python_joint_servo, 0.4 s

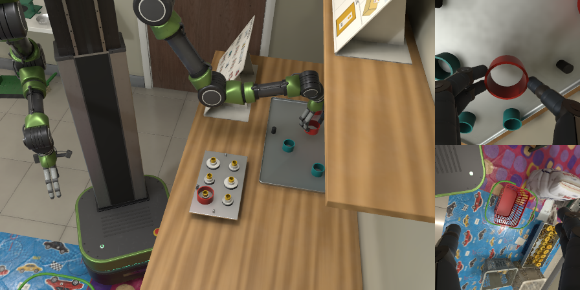R joints 0 -46 126 0 -100 0, 173 -220 784, 34 0 -94, 94 0 34, 126, tips 0 -75 146, 12 74 147, -12 74 147. L joints 69 23 81 -22 -70 -147, 247 783 897, 0 0 -100, -20 98 0, 51, tips 0 34 145, 12 -34 146, -12 -34 147. Torso joints 658. Base. Camera 1271 18 2012, -66 23 -72, 31 95 3
right.servo_j([0.006, -0.798, 2.198, -0.002, -1.753, -0.006])
right.gripper.move(0.126)
right.move_thumb(0.000, -0.075, 0.146)
right.move_index(0.012, 0.074, 0.147)
right.move_middle(-0.012, 0.074, 0.147)
left.servo_j([1.207, 0.406, 1.416, -0.376, -1.223, -2.559])
left.gripper.move(0.051)
left.move_thumb(0.000, 0.034, 0.145)
left.move_index(0.012, -0.034, 0.146)
left.move_middle(-0.012, -0.034, 0.147)
torso.move(0.658)
base.move(0.000, 0.000, 0.000)

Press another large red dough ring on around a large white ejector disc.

right.servo_j([0.004, -0.798, 2.198, -0.001, -1.753, -0.004])
left.servo_j([1.073, 0.213, 1.770, -0.322, -1.356, -2.676])
left.gripper.move(0.036)
left.move_thumb(0.000, 0.026, 0.143)
left.move_index(0.012, -0.027, 0.145)
left.move_middle(-0.012, -0.026, 0.146)
